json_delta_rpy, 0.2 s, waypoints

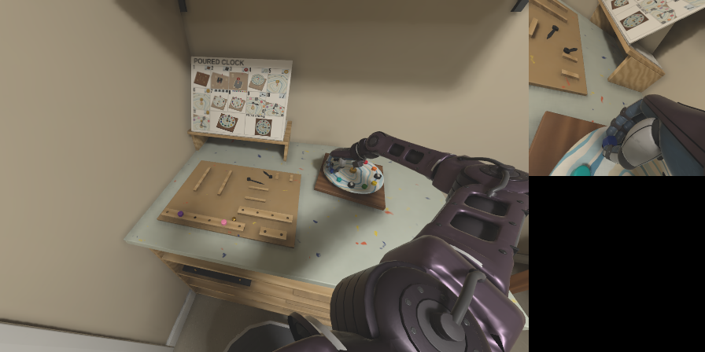R 404 -566 66, 7 1 -100, 100 6 7, 9, tips 12 28 104, 20 49 105, 5 50 105, -8 36 47, -19 35 42. Base. Head -34 44. Camera 118 -50 530, 60 -40 -69, -56 -83 0

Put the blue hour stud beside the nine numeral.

{"arm": {"position": {"x": -0.5, "y": 0.1, "z": -4.5}, "rotation": {"roll": -0.6, "pitch": -0.1, "yaw": 0.0}, "grip": 0.00, "thumb": {"thumb_x": 1.5, "thumb_y": 16.5, "thumb_z": -6.0}, "index": {"index_x": -1.6, "index_y": -7.8, "index_z": -2.9}, "middle": {"middle_x": -0.4, "middle_y": -8.8, "middle_z": -3.9}, "ring": {"ring_x": -0.1, "ring_y": -0.5, "ring_z": -0.4}, "little": {"little_x": 0.2, "little_y": 0.0, "little_z": -0.1}}, "base": {"forward": 0.0, "left": -0.1, "turn_left": 0.0}}
